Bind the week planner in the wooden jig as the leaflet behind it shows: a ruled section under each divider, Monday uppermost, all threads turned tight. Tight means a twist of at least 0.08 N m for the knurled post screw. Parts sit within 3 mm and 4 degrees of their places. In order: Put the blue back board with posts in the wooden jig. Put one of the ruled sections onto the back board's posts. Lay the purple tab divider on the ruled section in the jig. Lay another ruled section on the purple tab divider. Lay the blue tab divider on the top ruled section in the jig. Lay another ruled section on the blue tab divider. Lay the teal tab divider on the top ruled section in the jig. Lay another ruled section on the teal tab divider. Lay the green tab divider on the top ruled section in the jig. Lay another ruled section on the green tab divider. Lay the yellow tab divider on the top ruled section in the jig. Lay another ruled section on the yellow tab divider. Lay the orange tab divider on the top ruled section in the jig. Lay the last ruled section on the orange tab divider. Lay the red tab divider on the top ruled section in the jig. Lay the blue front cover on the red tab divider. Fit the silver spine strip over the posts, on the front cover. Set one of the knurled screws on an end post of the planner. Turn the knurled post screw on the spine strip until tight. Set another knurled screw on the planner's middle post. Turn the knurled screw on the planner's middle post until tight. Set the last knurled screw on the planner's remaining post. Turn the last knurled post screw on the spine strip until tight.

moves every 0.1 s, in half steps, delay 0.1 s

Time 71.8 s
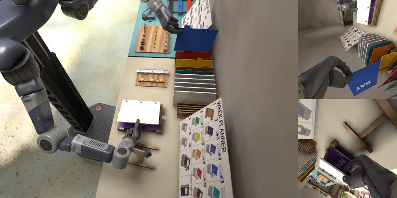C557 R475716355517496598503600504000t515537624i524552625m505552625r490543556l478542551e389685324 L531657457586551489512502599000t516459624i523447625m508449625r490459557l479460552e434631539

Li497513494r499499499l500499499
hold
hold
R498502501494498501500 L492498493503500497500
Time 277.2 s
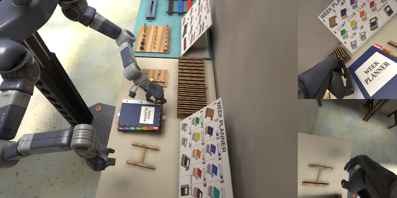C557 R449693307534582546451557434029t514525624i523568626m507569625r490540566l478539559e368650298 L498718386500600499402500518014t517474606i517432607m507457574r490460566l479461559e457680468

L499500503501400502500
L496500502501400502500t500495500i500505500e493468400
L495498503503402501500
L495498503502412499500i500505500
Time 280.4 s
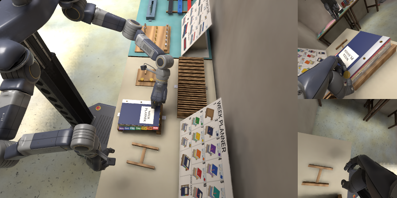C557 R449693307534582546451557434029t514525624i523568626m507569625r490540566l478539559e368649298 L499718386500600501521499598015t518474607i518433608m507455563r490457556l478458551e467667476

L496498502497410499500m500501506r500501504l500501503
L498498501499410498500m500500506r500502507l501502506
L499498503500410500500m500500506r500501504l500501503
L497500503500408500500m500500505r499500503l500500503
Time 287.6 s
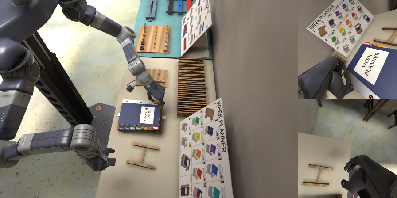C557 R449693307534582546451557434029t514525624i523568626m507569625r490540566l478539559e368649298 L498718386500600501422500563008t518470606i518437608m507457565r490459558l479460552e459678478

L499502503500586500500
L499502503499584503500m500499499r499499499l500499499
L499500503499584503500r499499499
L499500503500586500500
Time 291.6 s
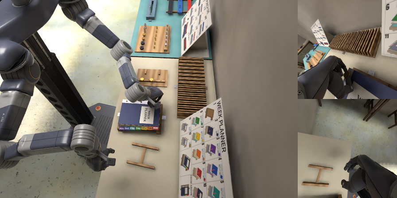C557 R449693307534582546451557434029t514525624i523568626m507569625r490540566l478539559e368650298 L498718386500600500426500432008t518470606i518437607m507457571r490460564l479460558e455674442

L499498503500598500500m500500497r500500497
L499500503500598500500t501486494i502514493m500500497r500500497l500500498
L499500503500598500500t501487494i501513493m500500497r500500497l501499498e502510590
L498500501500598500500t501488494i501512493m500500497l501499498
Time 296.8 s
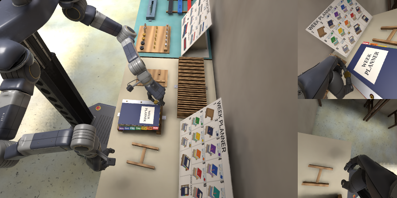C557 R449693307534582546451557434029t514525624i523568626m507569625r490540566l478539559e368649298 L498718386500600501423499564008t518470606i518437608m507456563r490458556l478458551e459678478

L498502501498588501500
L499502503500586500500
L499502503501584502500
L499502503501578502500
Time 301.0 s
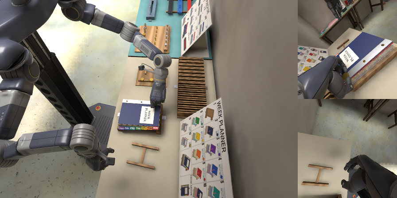C557 R449693307534582546451557434029t514525624i523568626m507569625r490540566l478539559e368649298 L497718385499600500524500597007t519468607i518438608m507455563r490458556l478459551e465670474

Lt500501500i500499500r500500501
L507502501t500502500i500497500
L505502502500488500500t499504501i500496500
L502500504502454499500t499504500i500496500
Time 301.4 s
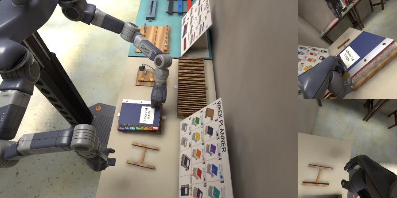C557 R449693307534582546451557434029t514525624i523568626m507569625r490540566l478539559e369649298 L498718385500600500523500597010t520470607i519436608m507455563r490458557l478460552e465670474

L498498505502422499500t497499499i499505500m500501512r500502509l501501508
L494498505500410500500t498498499i499505500e475528536
L495498504497418499500t499499500i500505500e480522518
L500498504497450499500t500495498i500505497m500500501r500500501l500500501
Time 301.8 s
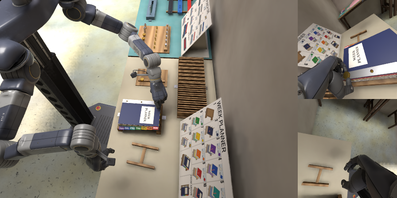C557 R449693307534582546451557434029t514525624i523568626m507569625r490540566l478539559e368650298 L498718385500600500468499595010t518471606i518436609m507457573r490460565l479461559e461675480

Lt501487495i502512493m500500497r500499498l500500498
Lt502481490i504518488r500500497l501500497
L502498504500506500500t502480490i504519488m500500497r500500497
L502500504500526500500t502479489i504520487m500500497r500500497l501499497
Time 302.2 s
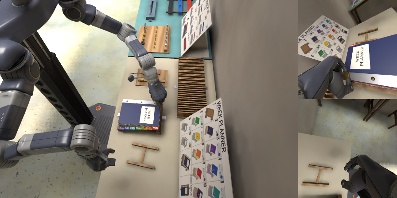C557 R449693307534582546451557434029t514525624i523568626m507569625r490540566l478539559e368649298 L498718385500600500456500590008t518470606i518437608m507456571r490460563l479461557e459677481

L502500504500548500500m500500497r500500497
L499500503500558500500m500500497r500500497l500500498
L498500501500554500500m500500497r500499497l500500498
L498500501500532500500
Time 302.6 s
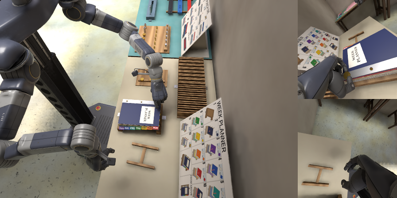C557 R449693307534582546451557434029t514525624i523568626m507569625r490540566l478539559e368649298 L498718385500600500488500599007t523468606i519437609m507456568r490460560l479461554e462673481

Lt496481489i503520487m500500497r500499497l500499498
hold
hold
Lm500499498r500499499l500499499
hold
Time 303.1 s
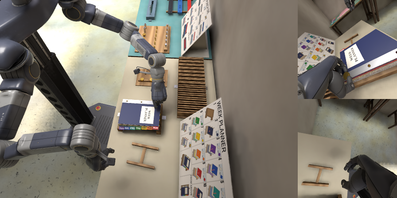C557 R449693307534582546451557434029t514525624i523568626m507569625r490540566l478539559e368649298 L498718385500600500497500600007t522468606i518437609m507456563r490458557l478459552e463672479

Lt498487493i503515491m500499499
Lt499496498i501505498m500501501
Lt500501500i500499500r500501500l500501501
Lt500502501i500497500
Lt500504501i500496500
Lt499505500i499495500m500500501r500500501
Lt496507499i499495499m500500505r500500503l501500502
Lt496504500m500500506r500501503l501502503
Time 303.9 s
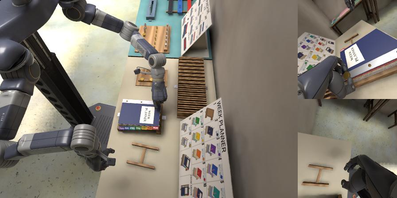C557 R449693307534582546451557434029t514525624i523568626m507569625r490540566l478539559e368649298 L499718385500600500497500600013t522472607i517433609m507457564r490459557l478460552e463672479

L497498503t497502500m500500506r500501506l501501505
Lt498500500m499500505
Lm499500504r500500504
Ll500500502
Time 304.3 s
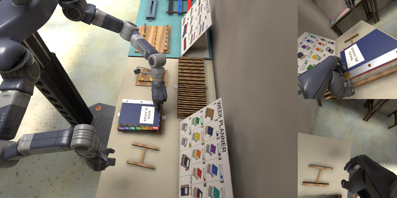C557 R449693307534582546451557434029t514525624i523568626m507569625r490540566l478539559e368649298 L498718385500600500497500600018t518476607i517430608m506457571r490460563l479461557e463672479

Lr500500502
L498496501
L499492503500502500500l500500501
L499480507
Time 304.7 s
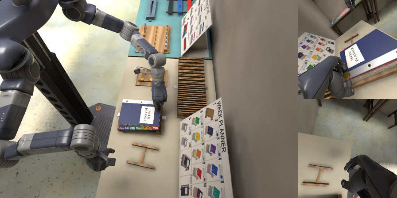C557 R449693307534582546451557434029t514525624i523568626m507569625r490540566l478539559e368649298 L498718385500600500497500600018t517476606i517430608m506457574r490460566l478461559e463672479

L497468517500504500500
L493460543500514500500
L491462572500522500500e498490547
L491476595500530500500e489496558
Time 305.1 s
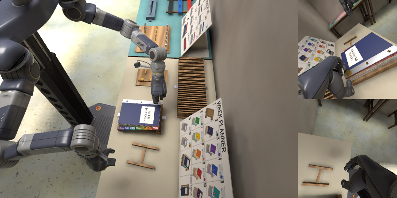C557 R449693307534582546451558435029t514525624i523568626m507569625r490540566l478539559e368649298 L498711391500600500505500600018t517476606i517430608m506457574r490460566l478461560e464671482

L488492609500536500500e481502559
L486506614501538502500e475506556
L486518614501538502500e472506550
L487530610501536502500e472506544
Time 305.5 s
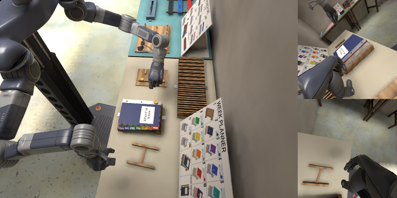C557 R449693307534582546451557434029t514525624i523568626m507569625r490540566l478539559e368650298 L496710414500600500530500595018t517476606i517430608m506457574r490460566l478461560e459671495

L488544603501534502500e473508537
L492560587501530502500e476512524
L492568568501522502500e480514514
L493558543502514499500
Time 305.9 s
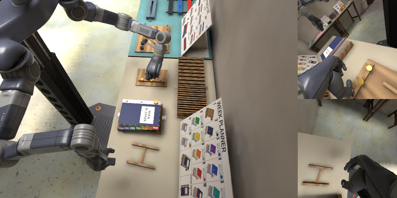C557 R449693307534582546451557434029t514525624i523568626m507569625r490540566l478539559e368650298 L494721434500600499551501586018t517476606i517430608m506457574r490460566l478461560e453673504

L497540521502506499500
L497520508
hold
L498498501
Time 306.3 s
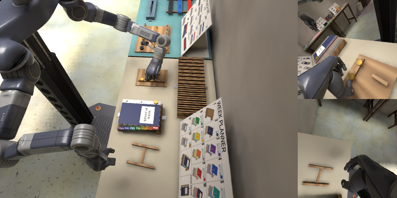C557 R449693307534582546451557434029t514525624i523568626m507569625r490540566l478539559e368650298 L493728438500600500555500584018t517476606i517430608m506457574r490460566l478461560e450676504

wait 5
L500500500
hold
hold
L498500501
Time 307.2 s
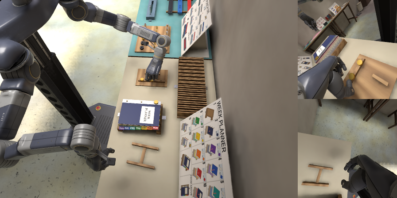C557 R449693307534582546451557434029t514525624i523568626m507569625r490540566l478539559e368650298 L493728438500600500555500584018t517476606i517430608m506457574r490460566l478461560e450676504

L498510501500502500500
L496520500
L496530500
L498534501t500496500i501504500
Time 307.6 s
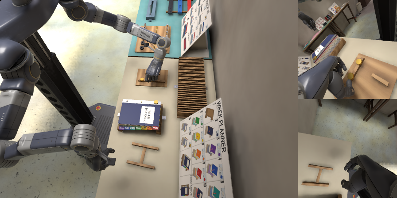C557 R449693307534582546451557434029t514525624i523568626m507569625r490540566l478539559e368650298 L493731438500600500555500583018t517476606i517430608m506457574r490460566l478461560e450676503

L498526501t500495500i501505500
L498512501i500505500
L498504501i500505500
Lt500499500i500505500
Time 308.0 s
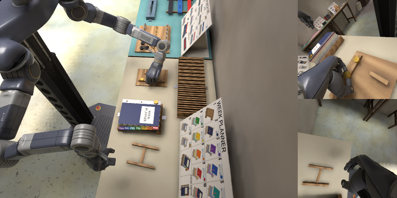C557 R449693307534582546451557434029t514525624i523568626m507569625r490540566l478539559e368650298 L493736438500600500555500583011t517472606i517434608m506457574r490460566l478461560e450678502

L498498501t500498500i500502500
L498492501t500499499i501503498l501500499
L497476499t500494497i501507496m500500497r500500497l501500497
L496458495t501491496i502510495
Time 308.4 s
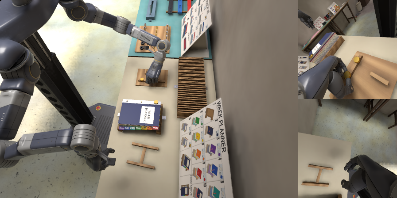C557 R449693307534582546451557434029t514525624i523568626m507569625r490540566l478539559e368650298 L493735438500600500555500583010t517471606i518437608m506457574r490460566l479461559e450678502

L493434479m501500497r500500497l501500497e518478505
L491416460t501490496i502511496m501500497r500500497l501500498e528472498
L485418439m500500497r500500497l500500498e532476483
L479430421t501490496m500500497r500500497l500500498e536480468
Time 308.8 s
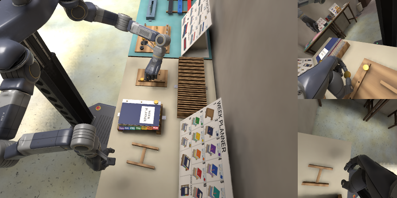C557 R449693307534582546451557434029t514525624i523568626m507569625r490540566l478539559e368649298 L491720431500600500555500583008t517470606i518437608m507457569r491460561l480461555e453674503

L476444410m500500497r500500497l500500498e538480458
L475456403e538482448
L476468399t501491496m500500497r500499498l500499498e536484439
L476476399t501492496i501510495m500499498e533484434
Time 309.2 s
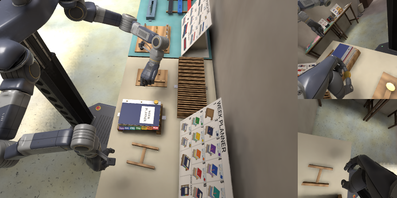C557 R449693307534582546451557434029t514525624i523568626m507569625r490540566l478539559e368649298 L487709411500600501556499583008t517470607i518437608m507457566r491460558l479461553e461670494

L474492400m500499498r499499499e525490429
L477508407i502509495r499499499l500499499e517494431
L483524435m500499499e505502449
L491532467i502509496r500498499l500499499e498508472
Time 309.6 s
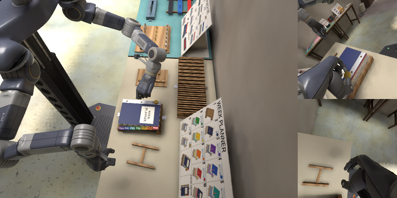C557 R449693307534582546451557434029t514525624i523568626m507569625r490540566l478539559e368649298 L482709390499600501556500583008t517470607i518437608m507456563r490459557l478459552e467667479

L495524489
L498510501
hold
L499500503
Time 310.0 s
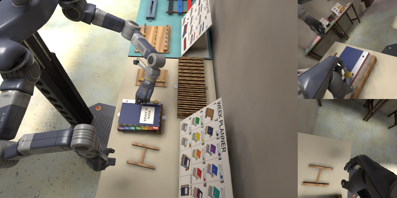C557 R449693307534582546451557434029t514525624i523568626m507569625r490540566l478539559e368650298 L481713387500600501555500583009t517470606i518437608m507455563r490458556l478459551e466668475

hold
hold
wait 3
L493506503
L486512504
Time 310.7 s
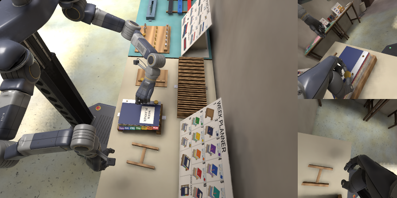C557 R449693307534582546451557434029t514525624i523568626m507569625r490540566l478539559e368650298 L481713387500600500555500583009t517470606i518437608m507455563r490458556l478459551e466668476

L486514504
L491512504
L497510503
L499508503
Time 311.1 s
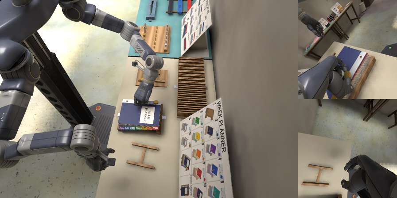C557 R449693307534582546451557434029t514525624i523568626m507569625r490540566l478539559e368650298 L479716387500600500555500583009t517470606i518437608m507455563r490458556l478459551e465670476

L498506501t501493497
L498504501
L499502503
hold
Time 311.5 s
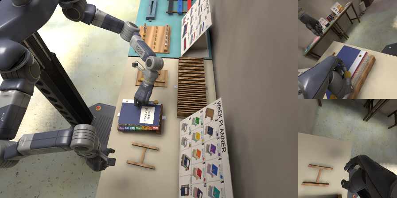C557 R449693307534582546451557434029t514525624i523568626m507569625r490540566l478539559e368650298 L479718387500600500555500583009t518470607i518437608m507455563r490458556l478459551e464671476

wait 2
L498500501500538500500
L498500501500576500500
L498500501500590500500
L497500499500590500500e517446404
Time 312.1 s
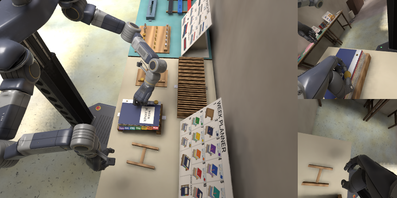C557 R449693307534582546451557434029t514525624i523568626m507569625r490540566l478539559e368650298 L479718387500600500576500565009t518470607i518437608m507455563r490458556l478459551e467667469

L496498500500590500500
L496498502500592500500
L498498501500592500500
L498498501499592498500
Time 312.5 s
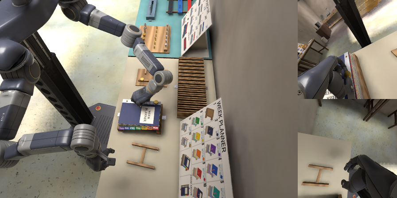C557 R449693307534582546451557434029t514525624i523568626m507569625r490540566l478539559e368649298 L478718387499600500600501503008t518470606i518438608m507455563r490458556l478459551e468657448

L498498501499592498500
L498498501502584499500t500495498i500507497
L499500503502554499500t500498499i500503499
L499500503499514498500t500501500i501500500e498490492
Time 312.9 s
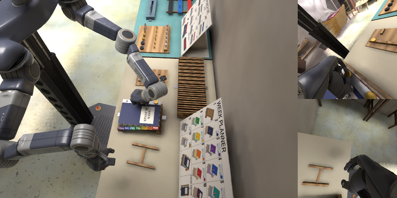C557 R449693307534582546451557434029t514525624i523568626m507569625r490540566l478539559e368649298 L478718387499600500580501440008t519469606i518437608m507455563r490458556l478459551e463651432

L499502503499462498500t500503501i501499500
L499502503499420498500t499504500i500497499
L500500504500404500500t499504501
L500498504500402500500t500502500e528534589
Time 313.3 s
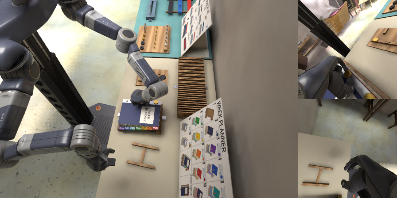C557 R449693307534582546451557434029t514525624i523568626m507569625r490540566l478539559e368649298 L478718386500600500591500459012t519472607i518435608m507455563r490458556l478459551e465652436

L500498504500400500500t500500499i500498500m500501504r500500503l500500502
L500498504498400501500t499499499i499499500m500501506r500501504l500501503
L499498503498400501500m500500506r500503504l501502506e494550606
L499500503498400501500t499500500m500500506r500502505
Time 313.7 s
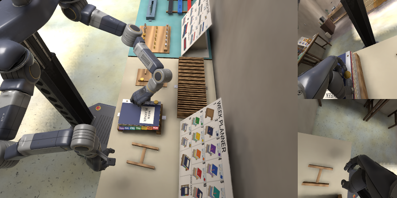C557 R449693307534582546451558434029t514525624i523568626m507569625r490540566l478539559e368650298 L479718387500600501595500531015t518474606i518432608m507456566r490458559l478459553e469662458

L499500503499402498500m500500505r500501505l500500503
L499498503499402498500m500501504r500499503l500500502e463544583
L497498503498400501500r500500502l500500502
L498498505498400501500r500500502
